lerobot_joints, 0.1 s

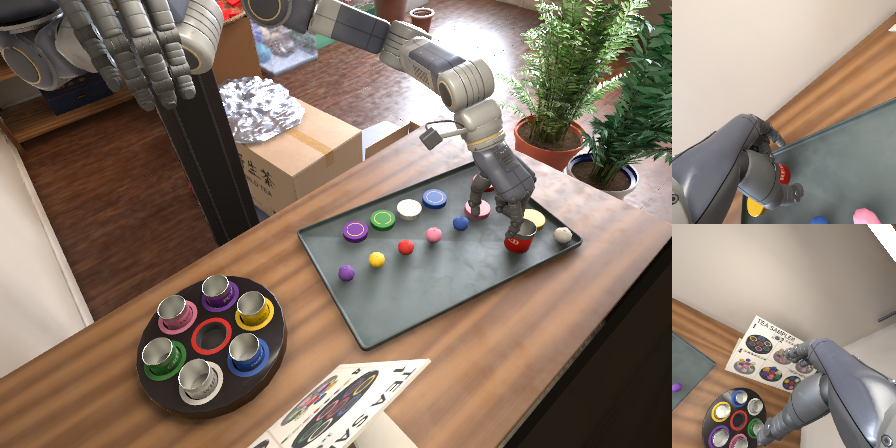R joints -41 102 29 68 -59 -116 -14, 532 -69 469, 0 0 -100, 100 0 0, 96, tips 15 -12 123, 21 106 124, 4 106 125, -13 107 122, -28 104 102. L joints 53 67 -72 74 48 -64 24, 631 347 98, 2 0 -100, -99 -12 -2, 37, tips 15 -11 124, 15 -83 125, 7 -44 74, -10 -40 66, -22 -39 59. Torso joints 566. Base. Camera 934 -98 624, -62 29 -73, 49 87 -8
{"right_j1.pos": -41.4, "right_j2.pos": 102.3, "right_j3.pos": 28.8, "right_j4.pos": 68.3, "right_j5.pos": -59.0, "right_j6.pos": -115.8, "right_j7.pos": -13.6, "right_grip.pos": 100, "right_thumb_x.pos": 14.9, "right_thumb_y.pos": -12.0, "right_thumb_z.pos": 123.1, "right_index_x.pos": 21.1, "right_index_y.pos": 105.6, "right_index_z.pos": 124.2, "right_middle_x.pos": 3.9, "right_middle_y.pos": 106.3, "right_middle_z.pos": 125.3, "right_ring_x.pos": -12.5, "right_ring_y.pos": 106.7, "right_ring_z.pos": 121.6, "right_little_x.pos": -28.1, "right_little_y.pos": 104.4, "right_little_z.pos": 102.2, "left_j1.pos": 52.9, "left_j2.pos": 67.2, "left_j3.pos": -71.8, "left_j4.pos": 74.1, "left_j5.pos": 47.9, "left_j6.pos": -64.5, "left_j7.pos": 24.2, "left_grip.pos": 39, "left_thumb_x.pos": 15.1, "left_thumb_y.pos": -10.9, "left_thumb_z.pos": 124.3, "left_index_x.pos": 14.9, "left_index_y.pos": -82.7, "left_index_z.pos": 125.4, "left_middle_x.pos": 6.5, "left_middle_y.pos": -43.9, "left_middle_z.pos": 73.9, "left_ring_x.pos": -9.7, "left_ring_y.pos": -39.8, "left_ring_z.pos": 65.7, "left_little_x.pos": -21.7, "left_little_y.pos": -39.4, "left_little_z.pos": 59.1, "t1.pos": 566.1, "forward.pos": 0.0, "left.pos": 0.0, "turn_left.pos": 0.0}

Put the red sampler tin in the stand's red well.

{"right_j1.pos": -41.4, "right_j2.pos": 102.3, "right_j3.pos": 28.8, "right_j4.pos": 68.3, "right_j5.pos": -59.0, "right_j6.pos": -115.8, "right_j7.pos": -13.6, "right_grip.pos": 100, "right_thumb_x.pos": 14.9, "right_thumb_y.pos": -12.0, "right_thumb_z.pos": 123.1, "right_index_x.pos": 21.1, "right_index_y.pos": 105.6, "right_index_z.pos": 124.3, "right_middle_x.pos": 3.9, "right_middle_y.pos": 106.3, "right_middle_z.pos": 125.3, "right_ring_x.pos": -12.6, "right_ring_y.pos": 106.7, "right_ring_z.pos": 121.6, "right_little_x.pos": -28.2, "right_little_y.pos": 104.3, "right_little_z.pos": 102.2, "left_j1.pos": 53.6, "left_j2.pos": 68.3, "left_j3.pos": -70.5, "left_j4.pos": 67.1, "left_j5.pos": 49.4, "left_j6.pos": -61.5, "left_j7.pos": 20.4, "left_grip.pos": 39, "left_thumb_x.pos": 15.0, "left_thumb_y.pos": -10.9, "left_thumb_z.pos": 124.3, "left_index_x.pos": 14.9, "left_index_y.pos": -83.2, "left_index_z.pos": 125.4, "left_middle_x.pos": 6.5, "left_middle_y.pos": -43.4, "left_middle_z.pos": 73.4, "left_ring_x.pos": -9.8, "left_ring_y.pos": -39.8, "left_ring_z.pos": 65.0, "left_little_x.pos": -21.3, "left_little_y.pos": -39.3, "left_little_z.pos": 58.6, "t1.pos": 565.7, "forward.pos": -0.1, "left.pos": -0.1, "turn_left.pos": 0.0}
